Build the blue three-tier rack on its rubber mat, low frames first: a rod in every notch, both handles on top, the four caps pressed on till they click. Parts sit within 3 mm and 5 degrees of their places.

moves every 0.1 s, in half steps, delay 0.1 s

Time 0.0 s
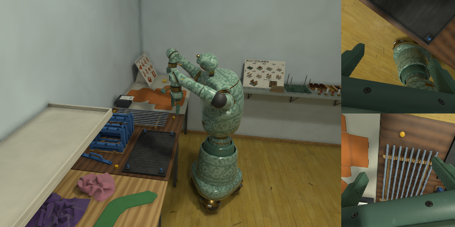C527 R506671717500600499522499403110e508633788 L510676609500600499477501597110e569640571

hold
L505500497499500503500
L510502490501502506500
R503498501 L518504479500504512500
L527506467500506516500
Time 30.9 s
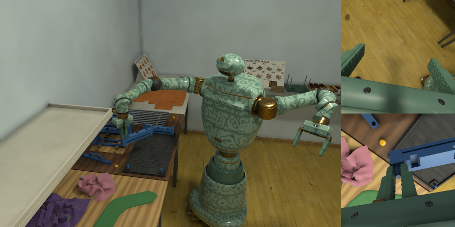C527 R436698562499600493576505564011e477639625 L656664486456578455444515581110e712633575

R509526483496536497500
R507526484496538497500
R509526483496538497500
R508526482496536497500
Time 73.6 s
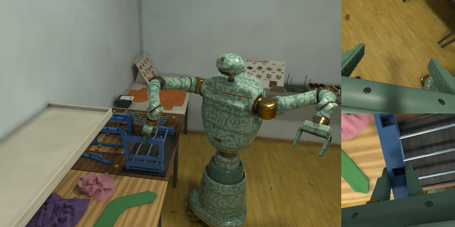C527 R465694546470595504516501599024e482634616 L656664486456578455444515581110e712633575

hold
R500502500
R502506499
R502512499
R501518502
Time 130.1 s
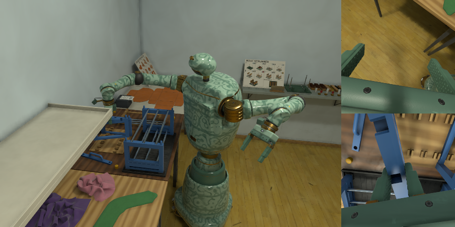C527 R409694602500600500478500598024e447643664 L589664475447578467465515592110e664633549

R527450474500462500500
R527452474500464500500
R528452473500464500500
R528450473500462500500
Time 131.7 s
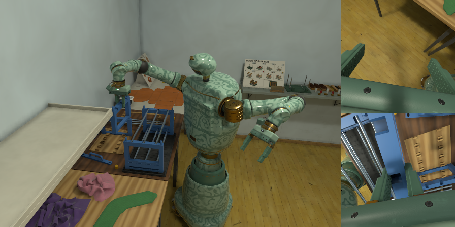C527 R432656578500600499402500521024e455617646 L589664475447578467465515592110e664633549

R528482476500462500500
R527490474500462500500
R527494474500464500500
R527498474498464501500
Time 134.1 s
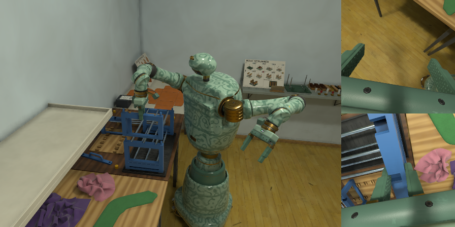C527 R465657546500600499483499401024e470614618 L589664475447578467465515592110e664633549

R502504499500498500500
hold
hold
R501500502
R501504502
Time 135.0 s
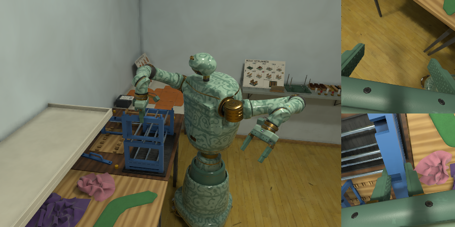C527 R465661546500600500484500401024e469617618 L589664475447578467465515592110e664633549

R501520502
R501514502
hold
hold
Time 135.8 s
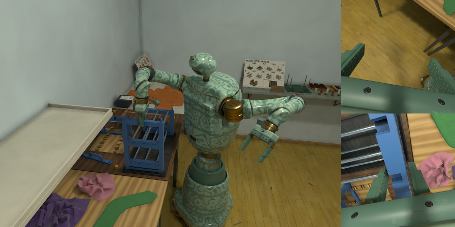C527 R466666546500600499484499401036e467619619 L589664475447578467465515592110e664633549

R500498500
R500490500
R500480500
R501468502
R501458502
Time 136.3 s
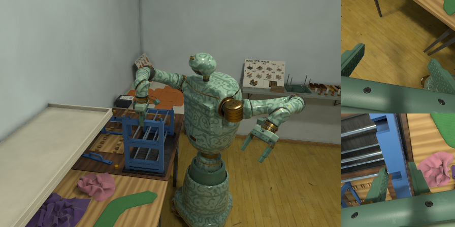C527 R465664546500600499484499401036e467618618 L589664475447578467465515592110e664633549

R500452500
R500454500
R500464500
R501474502
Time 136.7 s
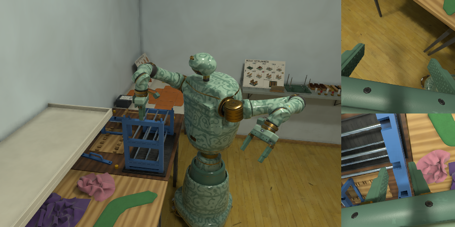C527 R466655546500600499484499401036e471613617 L589664475447578467465515592110e664633549

hold
R500496500
hold
hold
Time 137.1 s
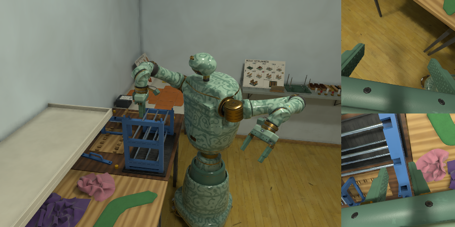C527 R466652546500600499484499401036e473612617 L589664475447578467465515592110e664633549

hold
B498493491
B493481476
B489470462
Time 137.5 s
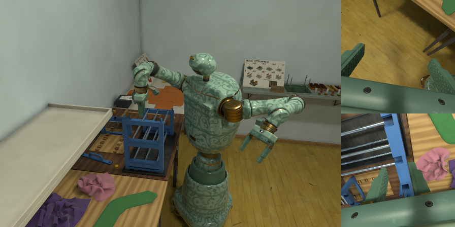C527 R464652549500600500483500402036e472612619 L586665476446578468466515593110e663633549

B486463452
B485461449
B487465456
B490474467
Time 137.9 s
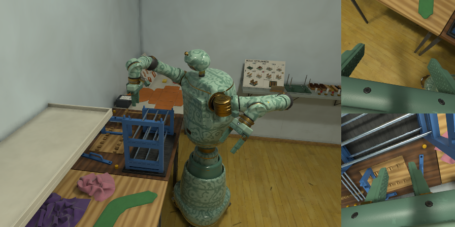C527 R452652583500600499469499405036e470612647 L563664493443578475480516597110e651633553

B495487483
R503500494
hold
hold
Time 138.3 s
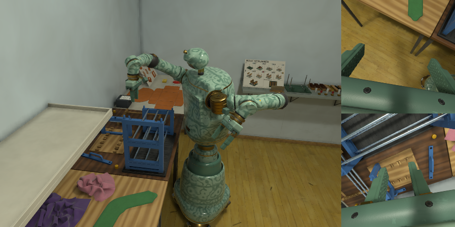C527 R450652593500600499465499406036e471612661 L557664498442578478484515597110e645633556

hold
hold
hold
R495506507
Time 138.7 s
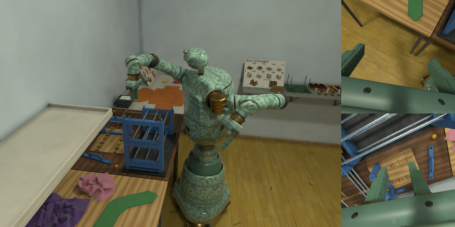C527 R450652593500600499465499406036e471612661 L557664499442578478484516597110e645633556

R487512518500498500500
R475522532500496500500
R465532544500494500500
R456540556500494500500
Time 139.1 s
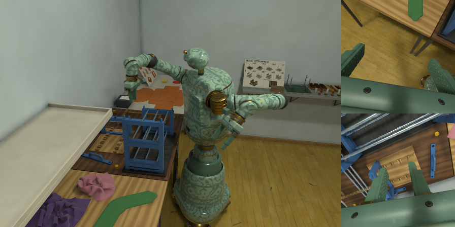C527 R446655597500600499467499406036e468613664 L557664498442578478484515597110e645633556

R447548566500494500500
R445552569500494500500
R445556569500492500500
R447558569500492500500
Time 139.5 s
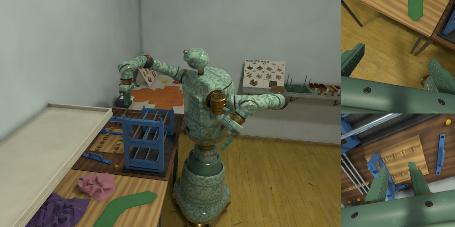C527 R435666611500600499471499404036e461618677 L557664498442578478484515597110e645633556

R447560566500494500500
R449562565500494500500
R449562565500492500500
R449564565501492502500
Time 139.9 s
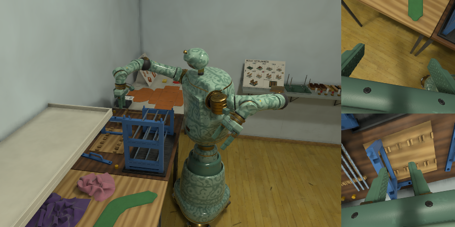C527 R423680625500600499477499403036e457625689 L557664498442578478484515597110e645633556

R450564562501494502500
R452566561500494500500
R454566557500494500500
R463560548
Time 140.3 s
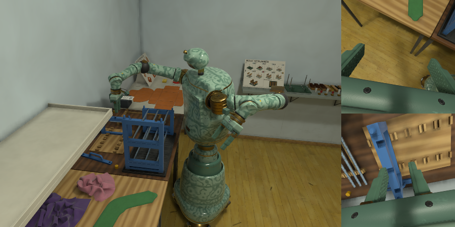C527 R411695640500600499482499402036e454635698 L557664498442578478484515597110e645633556

R470550537501496502500
R481536524
R490526515500498500500
R497512506
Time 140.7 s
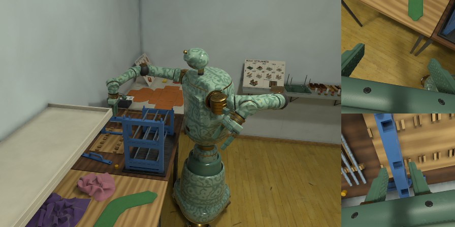C527 R407704645500600500484499401036e453639700 L557664498442578478484515597110e645633556

hold
R500498500
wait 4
R501498502
hold
hold
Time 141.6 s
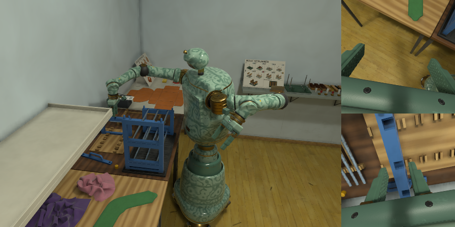C527 R406705646500600499485499401036e453640701 L557664498442578478484515597110e645633556

hold
R501506502
R501514502
R501524502
R501532502
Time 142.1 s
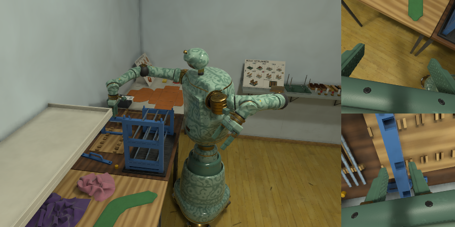C527 R406707646500600499485499401036e453642701 L557664498442578478484515597110e645633556

R501536502
R500532500
R502526499
R502516499
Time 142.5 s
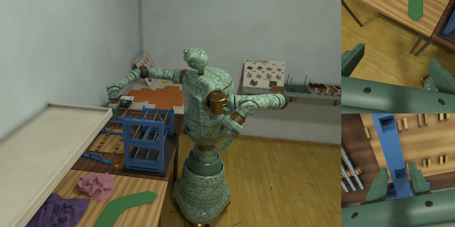C527 R406713647500600500484499401036e453645701 L557664498442578478484515597110e645633556

R500508500
hold
R501500502
hold
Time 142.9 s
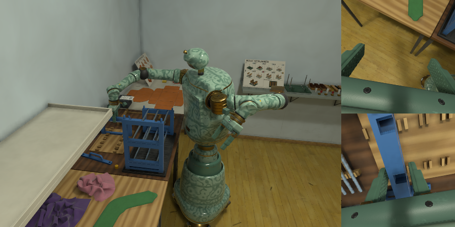C527 R406716646500600499485499401036e453646700 L557664498442578478484515597110e645633556

R501498502500500500464
hold
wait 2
R500496500
R502486499
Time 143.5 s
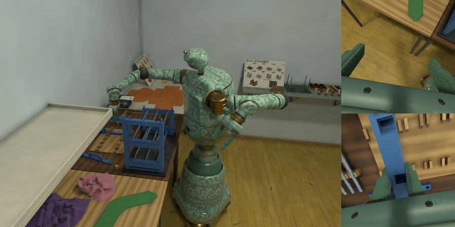C527 R406716647500600500485499401024e453646701 L557664498442578478484515597110e645633556

R504472500
R514448501
R522428502
R531410503
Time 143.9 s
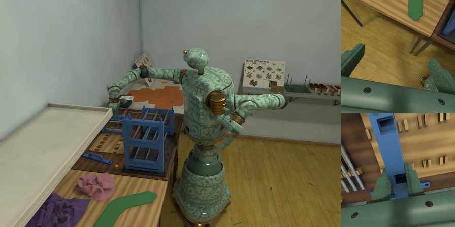C527 R408710647500600499485499401024e453643702 L557664498442578478484515597110e645633556

R539400501500502500500
R544394501
R547394502
R548394503
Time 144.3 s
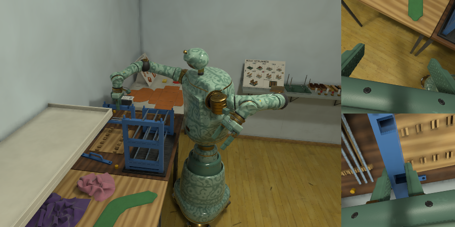C527 R415690647499600499484499401024e456631707 L557664498442578478484515597110e645633556

R548396503
R552400503
R558406502
R570416502
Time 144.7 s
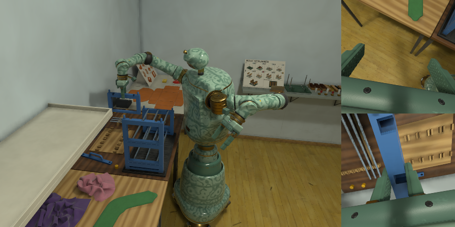C527 R425669647499600499484499401024e461620711 L557664498442578478484515597110e645633556

R582432503
R594452505
R603468505
R609482506
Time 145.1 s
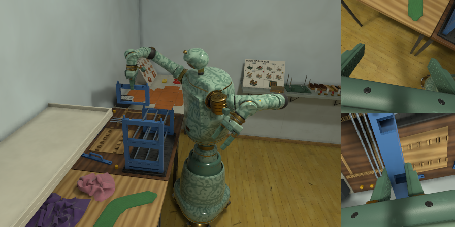C527 R442655648499600499484499401024e466612716 L557664498442578478484515597110e645633556

R612494504
R610504505
R606510505
R590516505
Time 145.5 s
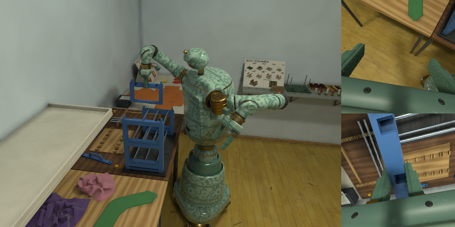C527 R465653649499600499484499401024e469611720 L557664498442578478484515597110e645633556

R571522504
R545522503
R524518503
R510510501499502498500
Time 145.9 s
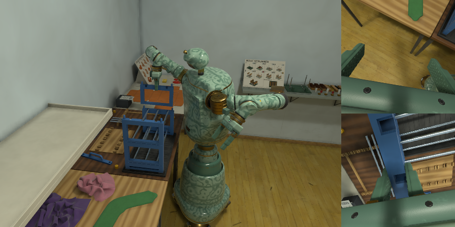C527 R481658650499600499484499401024e468613721 L557664498442578478484515597110e645633556

hold
R502498499
hold
hold
R500502500
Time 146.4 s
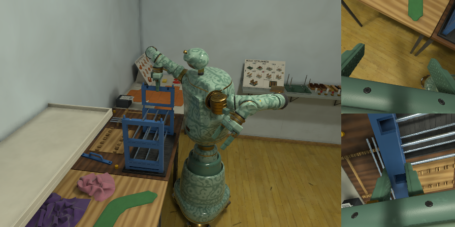C527 R482659650500600499483499401024e467613721 L557664498442578478484515597110e645633556

R500506500500498500500
R503512501
R503518501
R503524501
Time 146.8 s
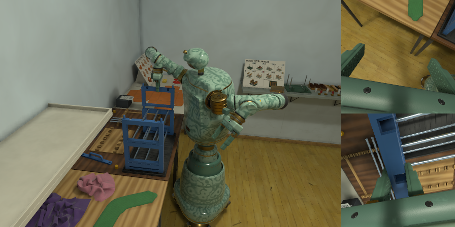C527 R482660650500600499484499401024e467614721 L557664498442578478484515597110e645633556

R502526499
R500520500
R500512500
R501504502
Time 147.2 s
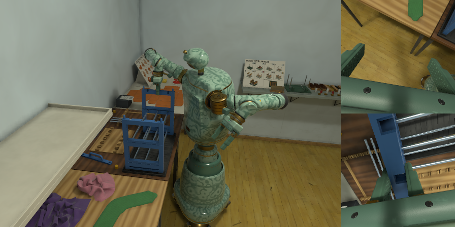C527 R482666650500600499484499401024e465616720 L557664498442578478484515597110e645633556

hold
hold
hold
R500502500502500499512
hold
